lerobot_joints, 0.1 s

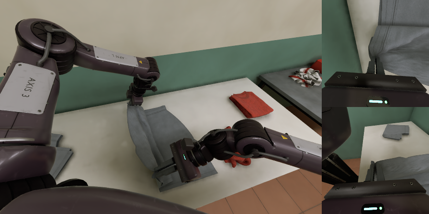R joints 74 50 -89 134 -42 19 57, 230 51 206, -41 74 -53, 87 49 -1, 6. L joints 111 24 -134 85 -78 3 88, 549 301 136, 7 47 -88, -83 -46 -31, 3. Torso joints 737. Base. Head 14 49. Camera 132 19 645, 64 16 -75, 25 -97 0
{"right_j1.pos": 73.8, "right_j2.pos": 49.5, "right_j3.pos": -89.4, "right_j4.pos": 133.8, "right_j5.pos": -41.8, "right_j6.pos": 18.9, "right_j7.pos": 56.5, "right_grip.pos": 5, "left_j1.pos": 111.1, "left_j2.pos": 23.9, "left_j3.pos": -134.0, "left_j4.pos": 85.2, "left_j5.pos": -78.3, "left_j6.pos": 3.1, "left_j7.pos": 87.8, "left_grip.pos": 3, "t1.pos": 737.2, "forward.pos": 0.0, "left.pos": 0.0, "turn_left.pos": 0.0, "pan.pos": 14.3, "tilt.pos": 48.7}

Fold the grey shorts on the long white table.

{"right_j1.pos": 74.0, "right_j2.pos": 49.9, "right_j3.pos": -88.6, "right_j4.pos": 134.1, "right_j5.pos": -41.6, "right_j6.pos": 19.6, "right_j7.pos": 57.2, "right_grip.pos": 6, "left_j1.pos": 111.5, "left_j2.pos": 23.8, "left_j3.pos": -133.7, "left_j4.pos": 85.2, "left_j5.pos": -78.7, "left_j6.pos": 3.3, "left_j7.pos": 87.8, "left_grip.pos": 1, "t1.pos": 737.3, "forward.pos": 0.0, "left.pos": 0.0, "turn_left.pos": 0.0, "pan.pos": 14.3, "tilt.pos": 48.7}
